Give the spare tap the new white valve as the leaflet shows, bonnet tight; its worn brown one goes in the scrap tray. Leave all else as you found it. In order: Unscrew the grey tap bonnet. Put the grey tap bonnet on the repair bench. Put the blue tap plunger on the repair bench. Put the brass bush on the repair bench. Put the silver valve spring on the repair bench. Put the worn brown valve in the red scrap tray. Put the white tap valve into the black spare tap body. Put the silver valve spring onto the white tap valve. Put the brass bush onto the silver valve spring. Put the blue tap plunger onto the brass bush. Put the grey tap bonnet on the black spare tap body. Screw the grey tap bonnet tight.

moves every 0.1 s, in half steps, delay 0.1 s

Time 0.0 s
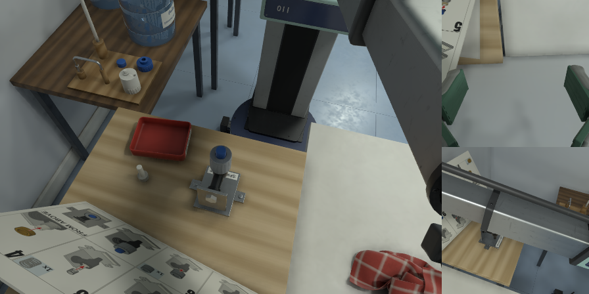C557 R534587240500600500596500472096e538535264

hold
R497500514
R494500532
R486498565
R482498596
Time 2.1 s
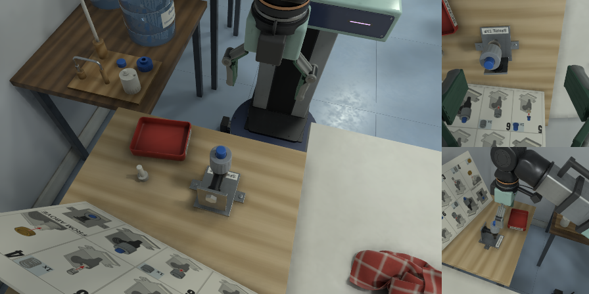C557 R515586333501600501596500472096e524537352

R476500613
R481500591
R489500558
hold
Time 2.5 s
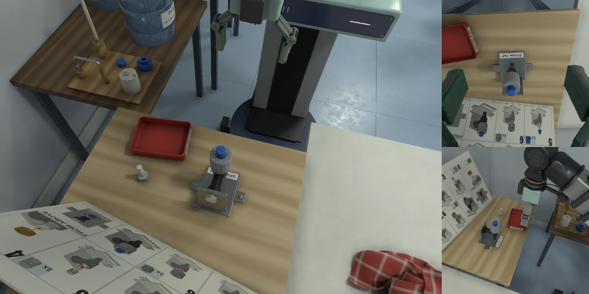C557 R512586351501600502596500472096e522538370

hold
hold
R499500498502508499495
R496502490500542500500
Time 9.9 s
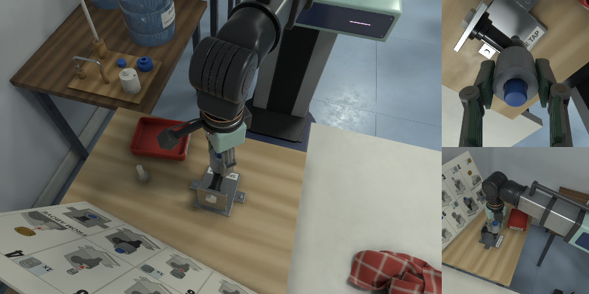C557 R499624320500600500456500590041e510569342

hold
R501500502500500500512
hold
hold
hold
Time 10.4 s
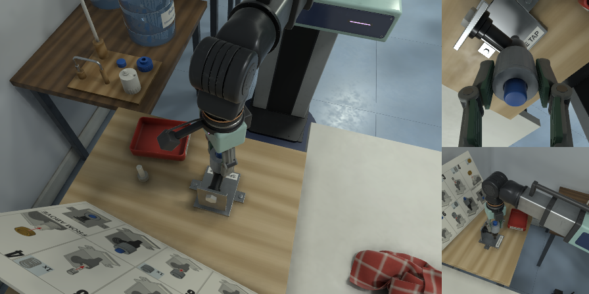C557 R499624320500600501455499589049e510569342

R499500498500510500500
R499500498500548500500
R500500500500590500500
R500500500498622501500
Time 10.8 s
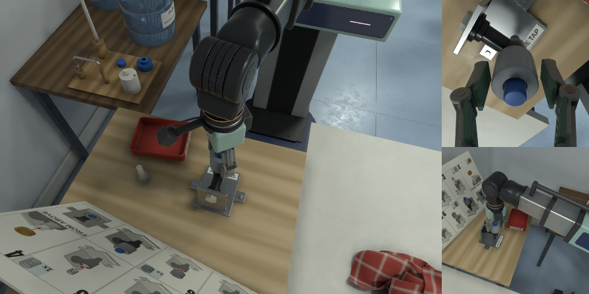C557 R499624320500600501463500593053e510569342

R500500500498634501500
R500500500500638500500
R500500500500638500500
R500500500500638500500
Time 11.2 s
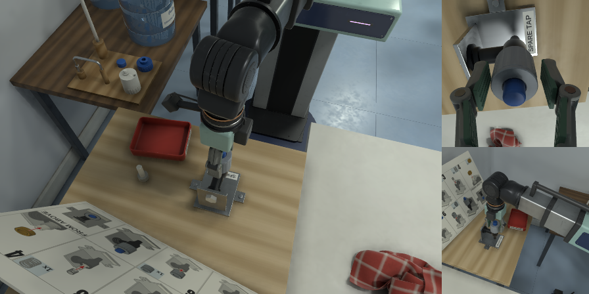C557 R499624320500600500547500588053e510569343

R500500500500638500500
R500500500500638500500
R500500500500638500500
R500500500500638500500
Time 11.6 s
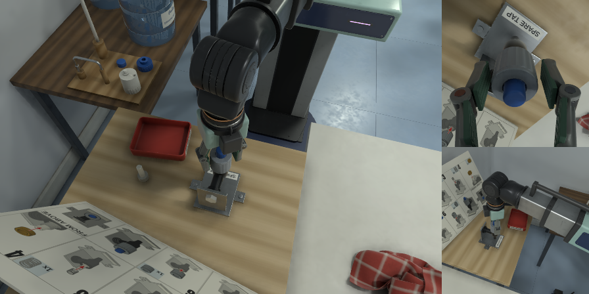C557 R499624320500600500597500525053e510569343

R500500500500638500500
R500500500500638500500
R500500500500636500500
R500500500500636500500
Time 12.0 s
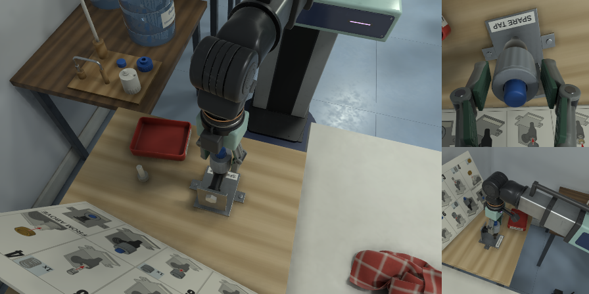C557 R499624320500600500584500445053e510569343

R500500500500638500500
R500500500500638500500
R500500500500638500500
R500500500500638500500
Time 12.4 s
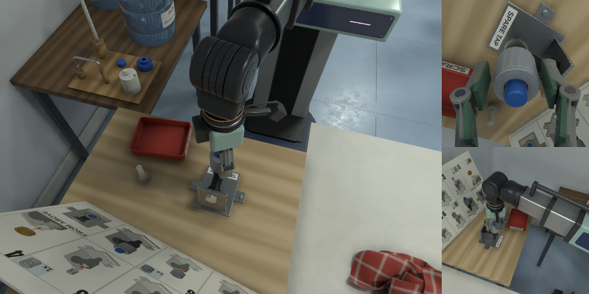C557 R499624320500600500516500401053e510569342

R500500500500638500500
R500500500500638500500
R500500500498638501500
R500500500498638501500
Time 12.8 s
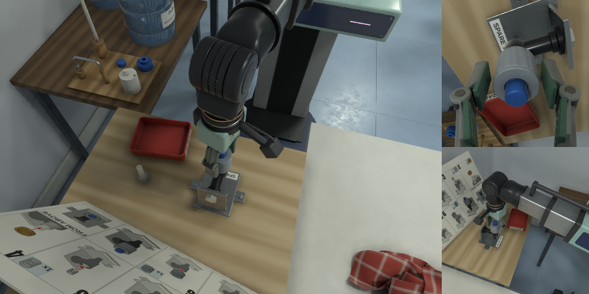C557 R499624320500600500438500422053e510569342

R500500500500630500500
R500500500500592500500
hold
hold
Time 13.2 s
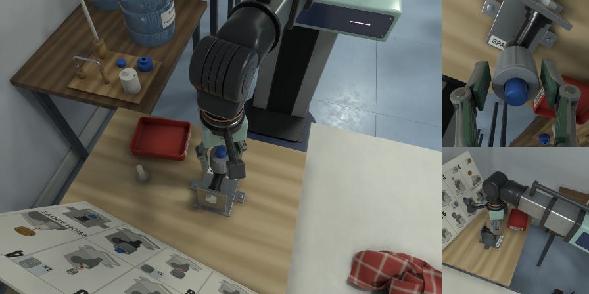C557 R499624320500600500402500479053e510569343

R500500500500502500460
R500500500500500500460
R500500500500500500460
R500500500500500500460
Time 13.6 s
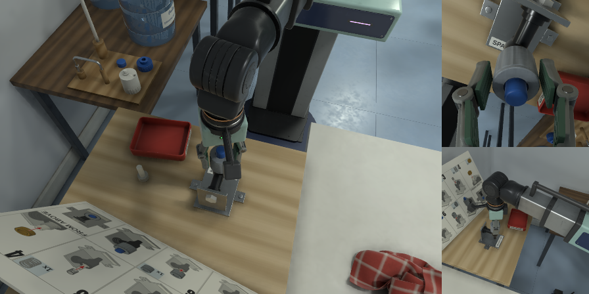C557 R499624320500600500402500482042e510569343

R500500500500500500490
R500500500500500500490
R500500500500492500490
R500500500500454500500
R500500500500410500500
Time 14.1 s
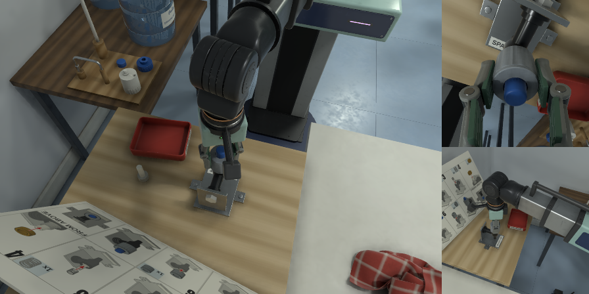C557 R499624320500600500402500482040e510569343

R500498500500378500500
R500498500500366500500
R502498499500362500500
R502498499500362500500
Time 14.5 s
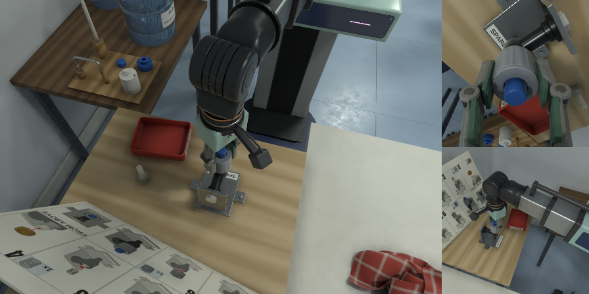C557 R499624320500600500431500427040e510569343

R503498501500362500500
R501498502500362500500
R501498502500362500500
R501498502500362500500
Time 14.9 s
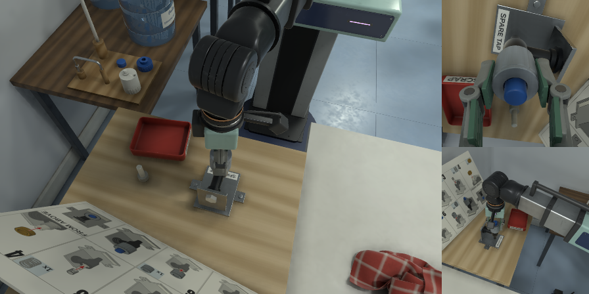C557 R499624320500600500507500400040e510568343

R501498502500362500500
R501498502500362500500
R501498502500362500500
R501498502500362500500
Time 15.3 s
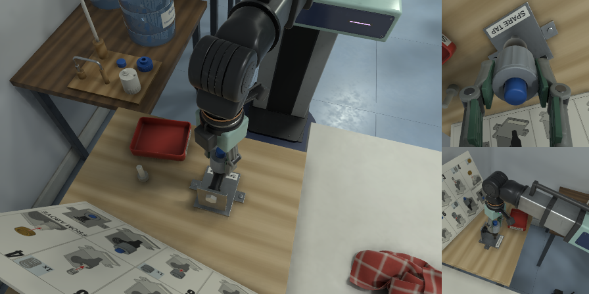C557 R499624320500600500572500431040e510568343

R501498502500362500500
R501498502500362500500
R501498502500362500500
R501498502500362500500
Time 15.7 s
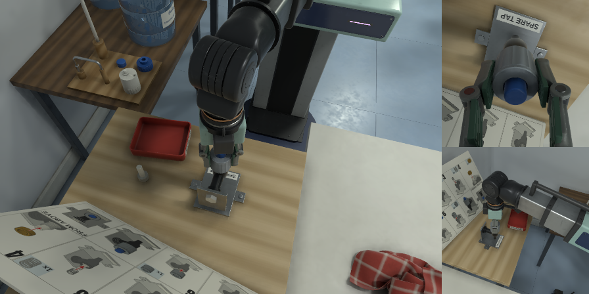C557 R499624320500600500599500517040e510568342

R501498502500362500500
R501498502500362500500
R501498502500362500500
R501498502500362500500
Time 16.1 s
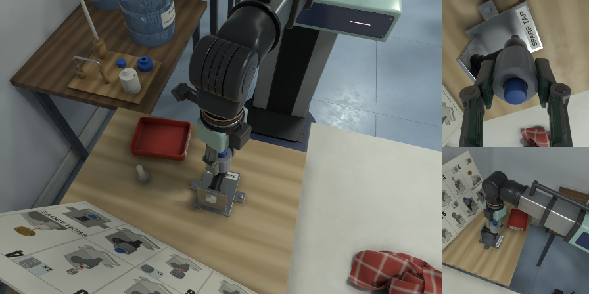C557 R499624320500600500554500584040e510568342

R501498502500362500500
R500498500500370500500
R500498500500408500500
R500498500500452500500
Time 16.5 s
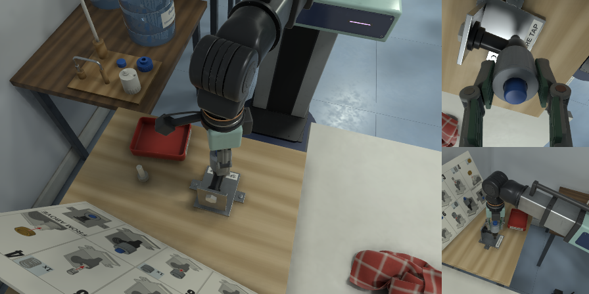C557 R499624320500600500475500597040e510568343

hold
hold
hold
R500498500500500500513
hold
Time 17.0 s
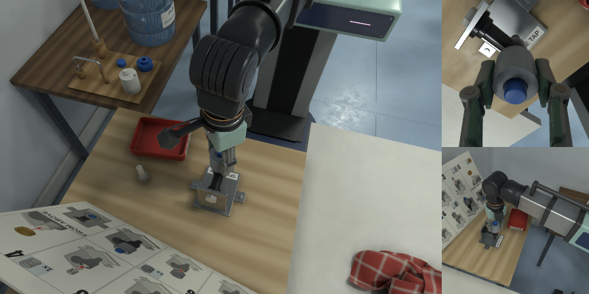C557 R499624320500600500456500590040e510568343

hold
hold
R500500500500508500500
R500502500500546500500
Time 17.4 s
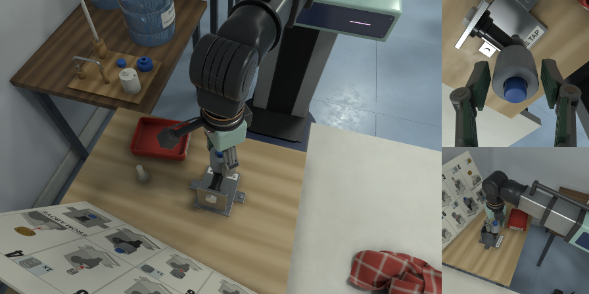C557 R499623320500600500456500590053e510568342

R500500500500590500500
R500500500500622500500
R500500500500634500500
R500500500500636500500
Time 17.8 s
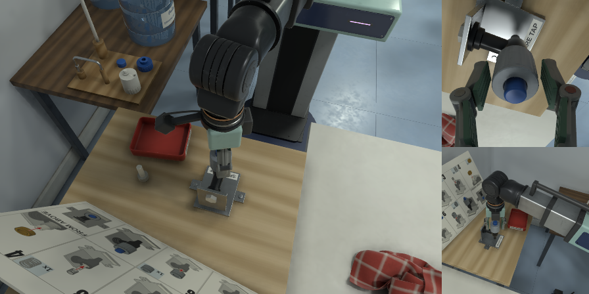C557 R499623320500600500497500600053e510568343

R500500500500638500500
R500500500500638500500
R500500500500638500500
R500500500500638500500
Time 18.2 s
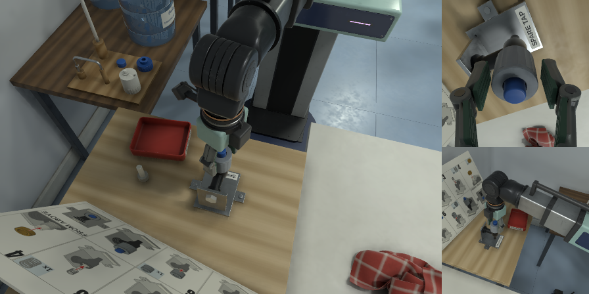C557 R499623320500600500571500570053e510568343

R500500500500638500500
R500500500500638500500
R500500500500638500500
R500500500500638500500
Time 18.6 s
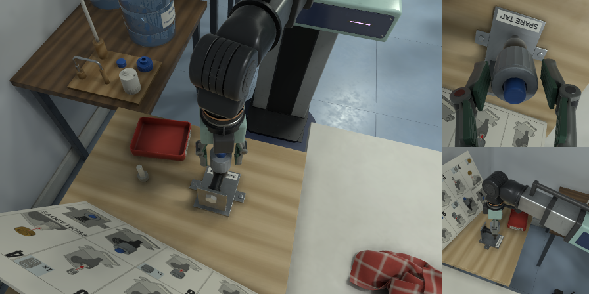C557 R499623320500600500600500494053e510568343

R500500500500638500500
R500500500500638500500
R500500500500638500500
R500500500500638500500
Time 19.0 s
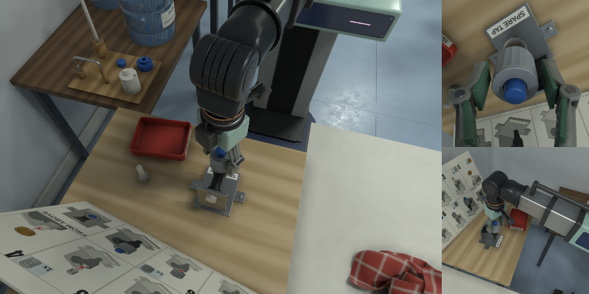C557 R499623320500600500571500429053e510568343

R500500500500638500500
R500500500500636500500
R500500500500636500500
R500500500500638500500
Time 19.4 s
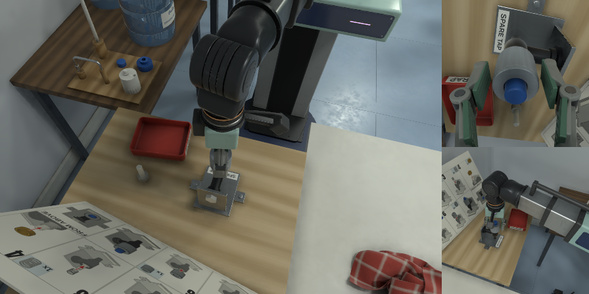C557 R499623320500600500485500401053e510568342

R500500500500638500500
R500500500500638500500
R500500500500630500500
R500500500500592500500
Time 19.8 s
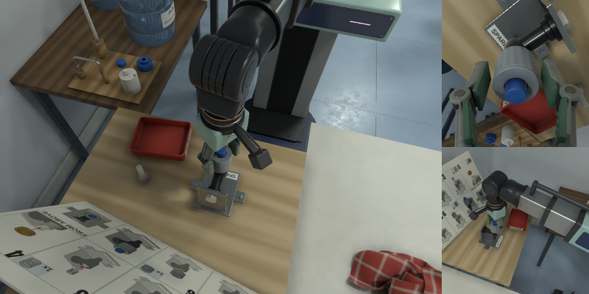C557 R499623320500600500417500444053e510568342

hold
hold
R500500500500504500460
R500500500500500500460
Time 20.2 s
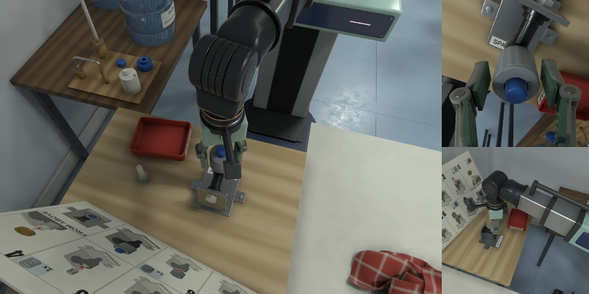C557 R499623320500600500402500481053e510568342

R500500500500500500460
R500500500500500500460
R501500502500500500490
R501500502500500500490
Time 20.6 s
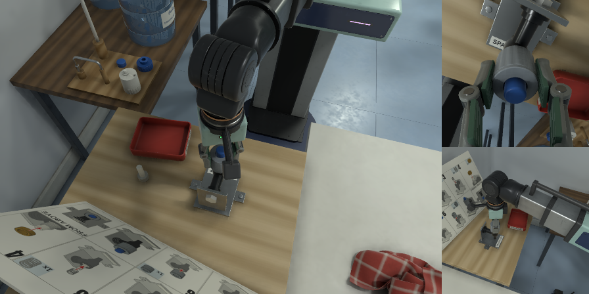C557 R499623320500600500402500482041e510568342

R501500502500492500490
R501500502500454500500
R501500502500410500500
R501500502500376500500
R501500502500364500500
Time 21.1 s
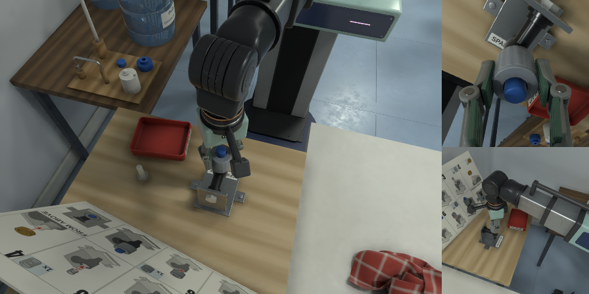C557 R499623320500600500408500460041e510568342

R501500502500362500500
R501500502500362500500
R501500502500360500500
R501500502500360500500
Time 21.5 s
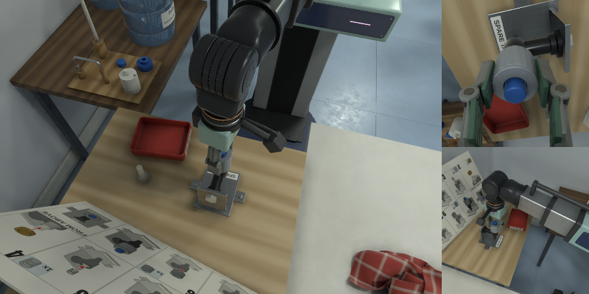C557 R499623320500600500456500410041e510568342

R501500502500360500500
R501500502500360500500
R501500502500360500500
R501500502500360500500
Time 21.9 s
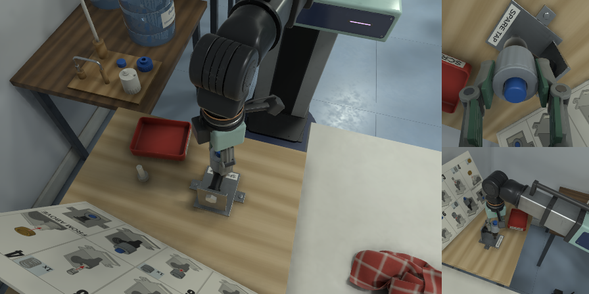C557 R499623320500600500547500412041e510568343

R501500502500360500500
R501500502500360500500
R501500502502360499500
R501500502502362499500
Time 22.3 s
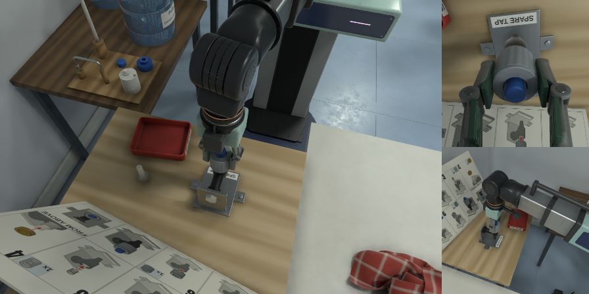C557 R499623320500600500597500475041e510568343

R501500502500362500500
R501500502500362500500
R501500502500362500500
R501500502500362500500
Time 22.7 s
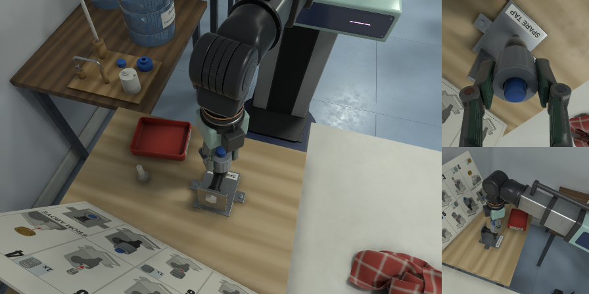C557 R499623320500600500589500546041e510568343

R501500502500362500500
R501500502500362500500
R501500502500362500500
R501500502500368500500
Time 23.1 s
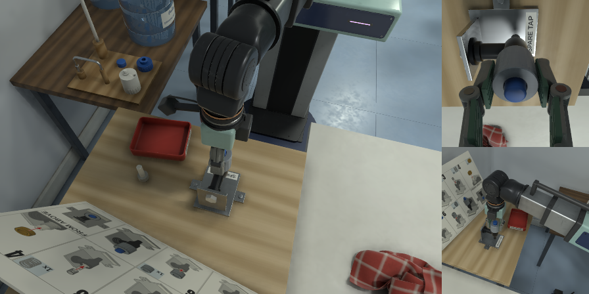C557 R499623320500600500516500599041e510568343

R501500502500408500500
R500500500500452500500
hold
hold
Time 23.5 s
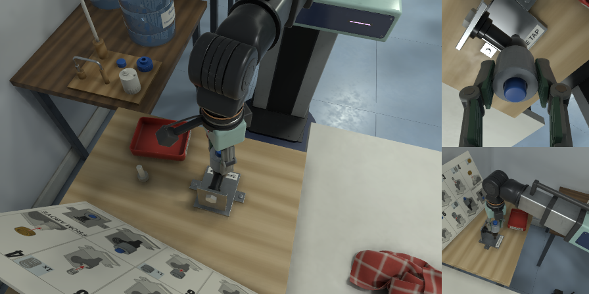C557 R499623320500600500457500590041e510568343

hold
R501500502500500500512
hold
hold
hold
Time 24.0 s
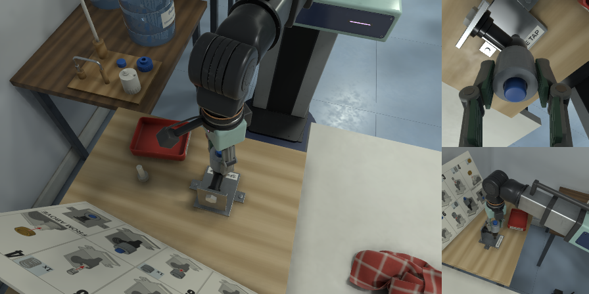C557 R499623320500600500455500590045e510568343

hold
R499500498
R499500498500508500500
R499500498500546500500
R500500500500590500500
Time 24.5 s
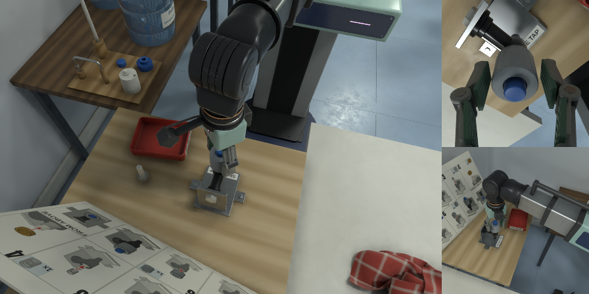C557 R499623320500600500458500591053e510568343

R500500500500622500500
R500500500500634500500
R500500500500638500500
R500500500500638500500
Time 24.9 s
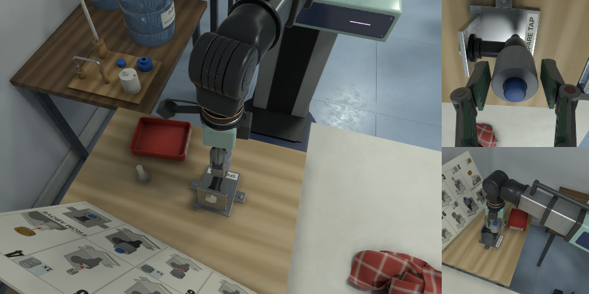C557 R499623320500600500527500596053e510568343

R500500500500638500500
R500500500500638500500
R500500500500638500500
R500500500500638500500
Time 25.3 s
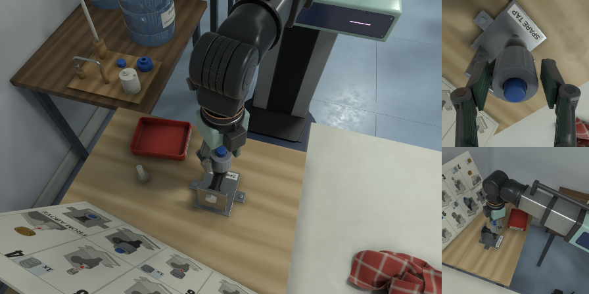C557 R499623320500600500590500544053e510568343

R500500500500638500500
R500500500500636500500
R500500500500636500500
R500500500499638498500
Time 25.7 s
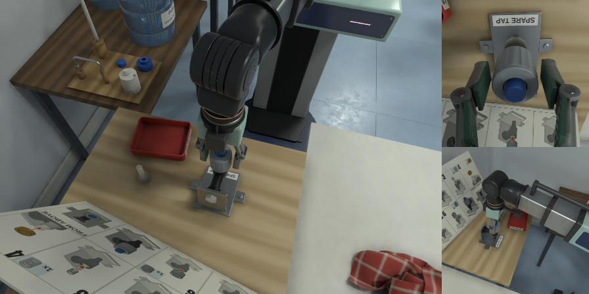C557 R499623320499600500593500464053e510568343

R500500500499638498500
R500500500500638500500
R500500500500638500500
R500500500500638500500
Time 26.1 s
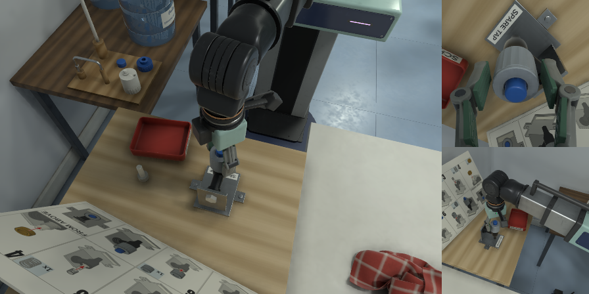C557 R499623320500600500536500407053e510568343

R500500500500638500500
R500500500500638500500
R500500500500638500500
R500500500500638500500
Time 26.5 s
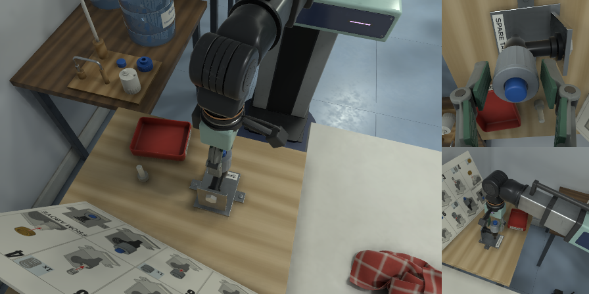C557 R499623320500600500455500411053e510568342

R500500500500638500500
R500500500500630500500
R500500500500592500500
hold
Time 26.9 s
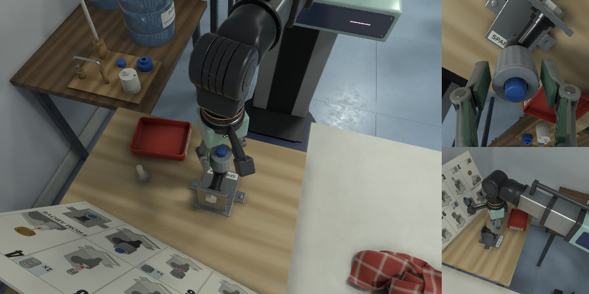C557 R499623320500600500405500470053e510568342

hold
R500500500500502500460
R500500500500500500460
R500500500500500500460
